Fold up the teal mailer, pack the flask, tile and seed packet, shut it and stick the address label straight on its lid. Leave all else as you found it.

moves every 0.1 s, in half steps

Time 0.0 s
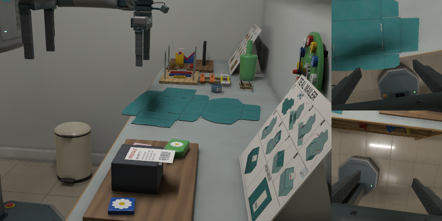C517 R410552542500600500485500401128e360504477 L479574637500600500485500401128e457517719

R499498503 L499498503
R499502503 L499504503
R499516503e504518501 L499516503e501520497
R497534503e503536501 L497534503e501536497
R497552503e502552499 L496552501e501554497
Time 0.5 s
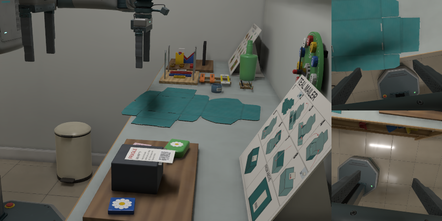C517 R410554543500600500485500401128e360506477 L479576637500600500485500401128e457519719

R499558503e502556499 L498558501e501558497
R499556503e503556501 L499556503e499556498
R499554503e503556501 L499554503e499556498
R497552503e504556501 L497554503e502558499
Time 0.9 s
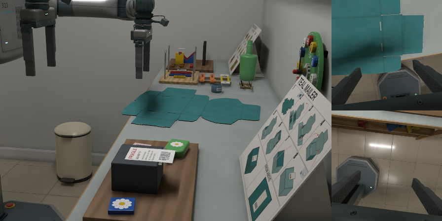C517 R410565542500600500485500401128e360516477 L479587637500600500485500401128e457529719

R497544503e504552501 L497546503e501554497
R499530503e505540503 L499530503e499540496
hold
R499502503
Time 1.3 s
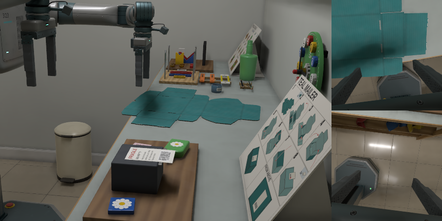C517 R410571543500600500485500401128e360523477 L479593637500600500485500401128e457536719

hold
hold
hold
B501500500
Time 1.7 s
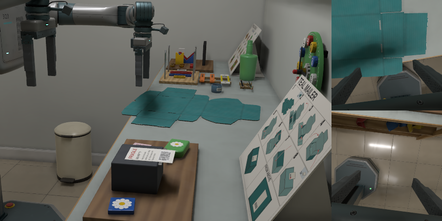C517 R410571543500600500485500401128e360523477 L479593637500600500485500401128e457536719

B509501499
B521502498
B531502497
B534502497
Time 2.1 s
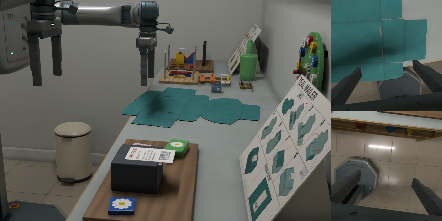C517 R417571542500600500485500401128e367523476 L487593636500600500485500401128e466536718

B528502498
B515501499
hold
R482492504
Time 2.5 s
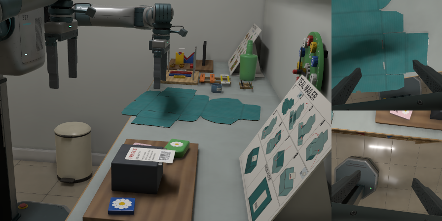C517 R426571540499600500484500401128e374523475 L496594635499600500484500401128e474536717

hold
hold
hold
hold
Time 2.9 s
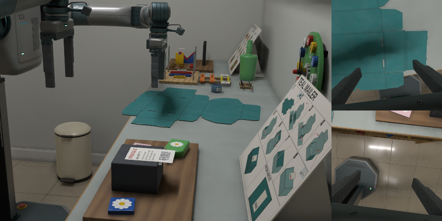C517 R425571540500600500484500401128e374523475 L495593635500600500484500401128e473536716

hold
hold
hold
hold
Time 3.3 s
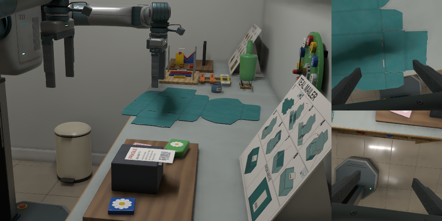C517 R424571540500600500484500401128e374523475 L494593635500600500484500401128e474536716

hold
R539512536500502500460 L520504529500502500460
R579528569500502500460 L537510557498502501460
R611538597500502500460 L555514581498502501460
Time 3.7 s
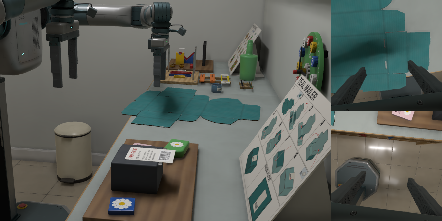C517 R427572543500600500484500401105e382523477 L496593637500600500484500401105e473537719

R621542604502502499482e651506565 L562518589498502501482
R621544604e643508574 L562518587498504501500
R618544601501504497500e634512579 L557516585
R618544601501504497500e632516590 L557514585497504499500
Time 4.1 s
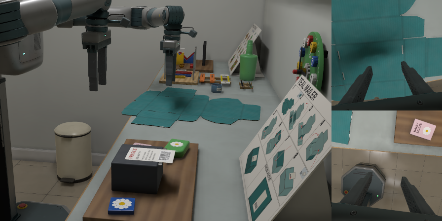C517 R451581562499600501482501402072e407524489 L508597653499600499482499402072e470538729

R621544602501504497500e622520593 L559516586
R623542603 L561516585
R623542603503504497500 L561516585499502498500
R621544602 L559516586499504498500
